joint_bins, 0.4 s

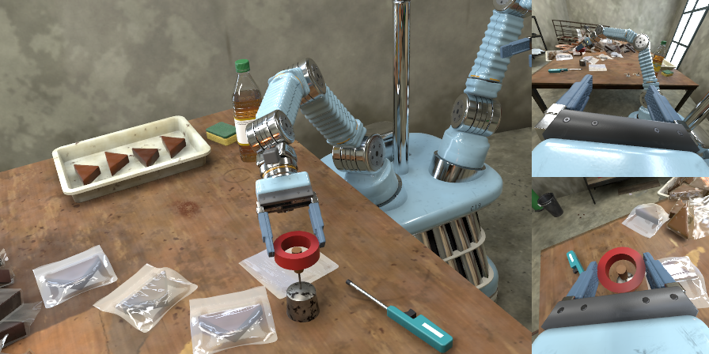R joints 60 13 29 68 3 38 148, 564 -635 152, 79 -21 -57, -26 -97 -1, 77. L joints -23 -11 -17 112 62 86 77, 326 78 259, -13 -99 -9, -99 13 -9, 94. Torso joints 187. Camera 1322 -956 759, -81 30 -49, 41 91 -11

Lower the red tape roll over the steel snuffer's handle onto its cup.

148 131 143 158 137 98 113 184 128 128 128 128 128 128 128 255 128
